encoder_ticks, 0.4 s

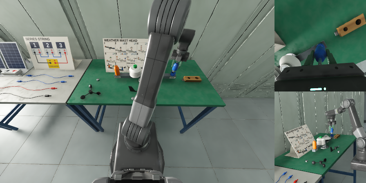R joints 27 35 69 0 70 -1, 536 -309 156, 9 -4 -99, -43 -90 -1, 39. Torso joints 350. Base. Head 0 50. Camera -91 -1 588, 64 0 -77, 0 -100 0
2351,2441,2836,2053,2850,2037,39,350,0,0,2048,2048,2616

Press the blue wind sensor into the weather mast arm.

2351,2449,2854,2053,2822,2036,1,350,0,0,2048,2048,2616
